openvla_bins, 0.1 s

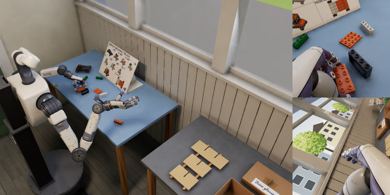R -99 -25 1646, 69 -68 23, 66 47 -59, 96, tips 15 -12 123, 21 106 124, 4 106 125, -13 107 122, -28 104 102. L -551 -69 2248, 21 94 26, -91 28 -31, 41, tips 15 -9 125, 15 -86 126, 7 -44 74, -10 -40 66, -22 -39 60. Base. Camera 1410, -2 -76 -65

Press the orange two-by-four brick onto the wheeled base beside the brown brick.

128 128 128 128 128 128 255 128 128 128 128 128 128 128 128 128 128 128 128 128 128 128 128 128 128 128 128 128 61 129 117 126 129 139 126 128 128 127 128 128 127 128 128 127 128 128 128
